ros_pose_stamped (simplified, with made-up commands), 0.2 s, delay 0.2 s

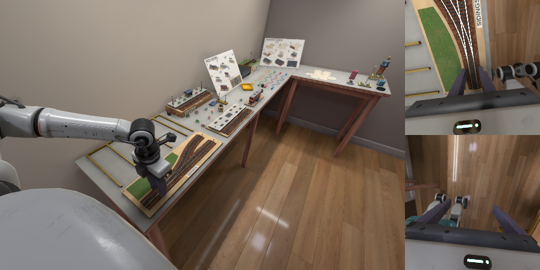R 345 -274 377, 0 0 -100, 0 -100 0, 128. L 314 383 28, 0 1 -100, 0 -100 -1, 37. Base. Head 37 39. Camera 138 52 553, 62 47 -63, 60 -80 0
right_pose: {position: {x: 0.3448, y: -0.2742, z: 0.3765}, orientation: {x: 1.000, y: 0.000, z: 0.000, w: 0.000}}
right_gripper: {position: 0.1280}
left_pose: {position: {x: 0.3143, y: 0.3828, z: 0.0280}, orientation: {x: -1.000, y: -0.001, z: -0.001, w: 0.003}}
left_gripper: {position: 0.0366}
base: {forward: 0.0000, left: 0.0000, turn_left: 0.000}
head: {pan: 0.649, tilt: 0.680}

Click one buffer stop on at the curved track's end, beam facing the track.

left_pose: {position: {x: 0.3157, y: 0.3828, z: 0.0651}, orientation: {x: -1.000, y: -0.005, z: -0.001, w: 0.004}}
base: {forward: 0.0001, left: 0.0000, turn_left: 0.000}
head: {pan: 0.648, tilt: 0.679}
